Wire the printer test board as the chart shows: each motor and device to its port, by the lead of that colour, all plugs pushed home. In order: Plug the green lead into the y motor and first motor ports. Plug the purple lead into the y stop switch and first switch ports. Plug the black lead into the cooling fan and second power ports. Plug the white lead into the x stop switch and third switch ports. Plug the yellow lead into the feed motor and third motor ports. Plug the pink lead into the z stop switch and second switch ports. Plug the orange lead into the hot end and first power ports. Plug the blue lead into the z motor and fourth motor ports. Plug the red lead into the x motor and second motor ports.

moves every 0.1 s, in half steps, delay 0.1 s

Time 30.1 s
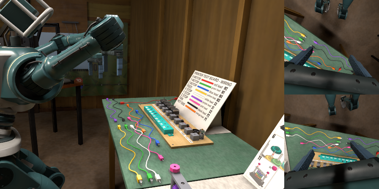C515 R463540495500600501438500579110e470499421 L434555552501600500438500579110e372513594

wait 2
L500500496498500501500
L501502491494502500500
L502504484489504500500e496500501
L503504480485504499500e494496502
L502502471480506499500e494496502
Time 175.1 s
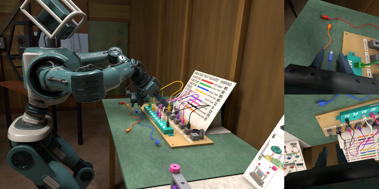C515 R524568477569570518475499597026e460533396 L492605580482571569597500526043e457529589

L504520500
L506532500
L504538499
L502534499
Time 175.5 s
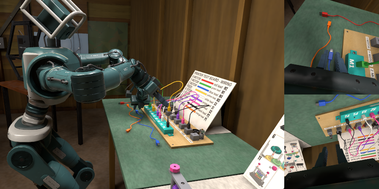C515 R524568477569570518475499597026e460533396 L493610580482570569597500526022e457532588

L500526500
L500516500
L500512500
hold
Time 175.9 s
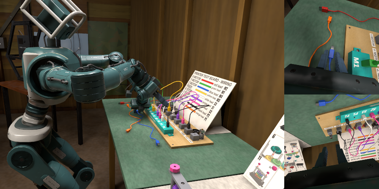C515 R524568477569570518475499597026e460533396 L493614580482570569597500526022e458536587

L500506500498500501500
hold
hold
L500506500498500501478
L500504500
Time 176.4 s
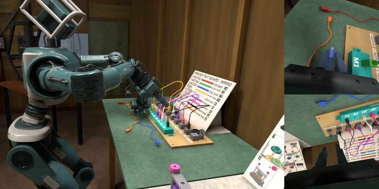C515 R524568477569570518475499597026e460533396 L493614580482570569597499526021e458536587

hold
hold
hold
L496492500
L493482498498498501500
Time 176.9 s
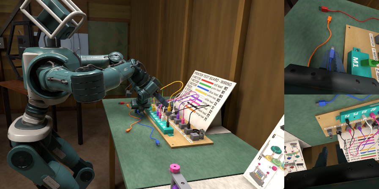C515 R524568477569570518475499597026e460533396 L493614580482570569597499526013e458536587

L485470495500488500500e496478506
L472470487500478500500e497480503
L461474483500472500500e498486505
L454482481501466502500e495494510
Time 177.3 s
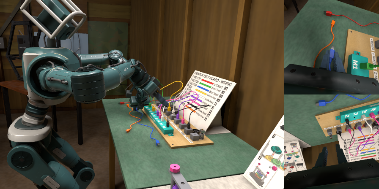C515 R524569477569570518475499597026e460534396 L490610579477571567594500533013e458532588

L452490480501462502500e498502507
L450498476501462502500
L450500476500464500500
L450500476498464501500
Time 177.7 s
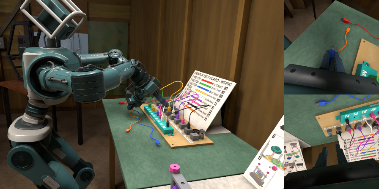C515 R524569477569570518475499597026e460533396 L480607575461571559583500556013e457532590

L451502478498462501500
L453506478501462502500
L455512479501464502500
L459520477498468501500
